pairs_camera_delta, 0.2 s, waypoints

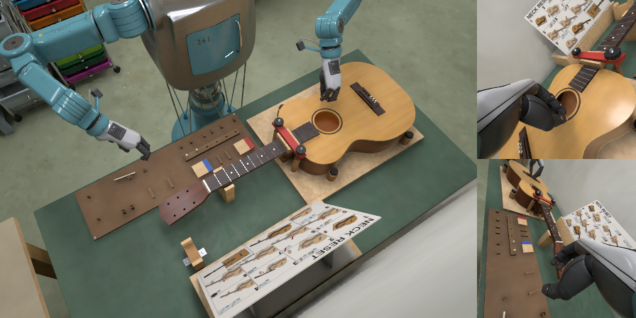R -301 -21 999, 0 45 89, 95 29 -14, 41, tips 15 19 125, 24 74 126, 6 74 125. L 285 -209 1135, -1 45 89, -31 -85 42, 0, tips 16 -40 124, 24 -52 126, 6 -54 126. Base. Camera 1089, 0 -45 -89

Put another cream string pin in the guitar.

R: position x=+0 y=+0 z=+0 rotation rx=+0.0 ry=-0.1 rz=+0.0 thumb thumb_x=+0 thumb_y=+0 thumb_z=+0 middle middle_x=+0 middle_y=+0 middle_z=-1 | L: position x=+54 y=-14 z=+4 rotation rx=+0.1 ry=-1.6 rz=-4.2 thumb thumb_x=-1 thumb_y=-4 thumb_z=-1 index index_x=-1 index_y=+2 index_z=-1 middle middle_x=+0 middle_y=+2 middle_z=-1 | base forward=+0 left=+0 turn_left=+0.0
